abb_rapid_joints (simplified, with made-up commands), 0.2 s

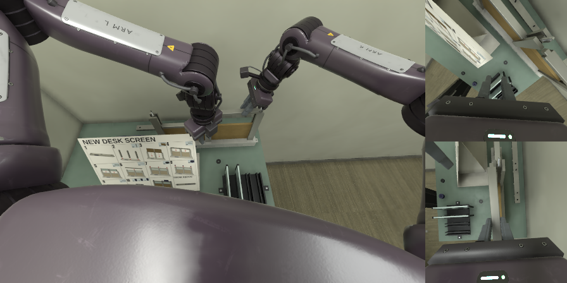R joints 90 24 -95 77 -72 17 39, 539 -30 285, -9 35 -93, 96 27 1, 19. L joints 113 28 -118 119 -66 9 51, 391 93 281, 0 1 -100, 79 -61 -1, 22. Torso joints 940. Base. Camera 121 13 773, 47 9 -88, 19 -98 0
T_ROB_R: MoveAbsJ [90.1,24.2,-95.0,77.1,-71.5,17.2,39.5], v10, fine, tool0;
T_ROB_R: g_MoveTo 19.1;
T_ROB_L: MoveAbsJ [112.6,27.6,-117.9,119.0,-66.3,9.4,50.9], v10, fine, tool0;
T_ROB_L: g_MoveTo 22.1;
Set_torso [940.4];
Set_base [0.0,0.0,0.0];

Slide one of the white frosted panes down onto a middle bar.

T_ROB_R: MoveAbsJ [90.6,24.3,-95.9,77.0,-70.8,18.1,41.3], v20, fine, tool0;
T_ROB_R: g_MoveTo 0.0;
T_ROB_L: MoveAbsJ [108.0,20.4,-119.0,118.5,-62.5,4.3,43.9], v300, fine, tool0;
